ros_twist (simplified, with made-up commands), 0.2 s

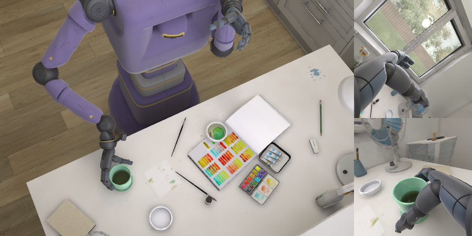R 566 -401 59, 66 32 -68, 47 -88 4, 83, tips 17 -21 100, 26 100 102, 7 100 102. L 464 21 564, 43 -90 10, -90 -43 -3, 83, tips 17 11 104, 26 -92 107, 7 -92 107. Camera 984 -449 1432, -36 23 -91, 44 89 5

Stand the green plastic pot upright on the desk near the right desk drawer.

right_twist: {linear: {x: -0.011, y: -0.006, z: 0.008}, angular: {x: 0.00, y: 0.00, z: 0.00}}
right_gripper: {position: 0.083}
right_thumb: {thumb_x: 0.000, thumb_y: 0.007, thumb_z: -0.001}
right_index: {index_x: 0.000, index_y: 0.000, index_z: 0.000}
right_middle: {middle_x: 0.000, middle_y: 0.000, middle_z: 0.000}
left_twist: {linear: {x: 0.000, y: 0.000, z: 0.000}, angular: {x: 0.00, y: 0.00, z: 0.00}}
left_gripper: {position: 0.083}
left_thumb: {thumb_x: 0.000, thumb_y: 0.000, thumb_z: 0.000}
left_index: {index_x: 0.000, index_y: 0.000, index_z: 0.000}
left_middle: {middle_x: 0.000, middle_y: 0.000, middle_z: 0.000}
